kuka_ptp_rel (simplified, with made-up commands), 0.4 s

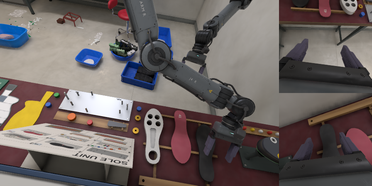R joints 41 6 -65 56 19 -81 -96, 635 -143 102, 45 -50 -74, -75 -66 0, 76. L joints 14 53 -83 126 9 -38 -148, 268 51 112, 43 -54 -72, -78 -62 0, 94. Torso joints 559. Base. Camera 539 -516 646, -45 38 -81, 53 84 10

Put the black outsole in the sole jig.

R: PTP_REL {A1 -1.25, A2 -2.75, A3 0.22, A4 -8.24, A5 -1.39, A6 7.02, A7 2.49}
L: PTP_REL {A1 0.05, A2 -0.06, A3 0.03, A4 -0.04, A5 -0.06, A6 -0.02, A7 0.05}
